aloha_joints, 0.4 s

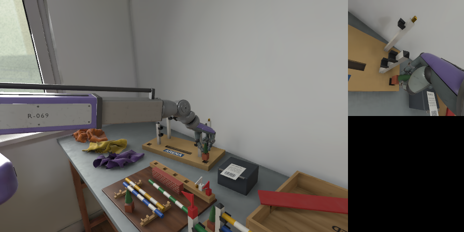R joints 21 80 194 -15 -44 11, 765 -303 93, -5 -13 -99, 89 -46 1, 13, tips 15 33 122, 24 61 122, 6 60 123, -8 29 66, -17 31 59. Torso joints 706. Base. Camera 26 -688 512, 76 57 -30, 59 -81 -4
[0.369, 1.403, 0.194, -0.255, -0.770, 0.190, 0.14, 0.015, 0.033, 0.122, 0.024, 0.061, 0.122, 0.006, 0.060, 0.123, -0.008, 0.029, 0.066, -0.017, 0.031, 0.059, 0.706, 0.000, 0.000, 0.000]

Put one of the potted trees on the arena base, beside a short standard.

[0.366, 1.400, 0.196, -0.273, -0.784, 0.216, 0.00, 0.015, 0.041, 0.120, 0.023, 0.059, 0.122, 0.006, 0.055, 0.121, -0.009, 0.029, 0.065, -0.016, 0.031, 0.060, 0.706, 0.000, 0.000, 0.000]
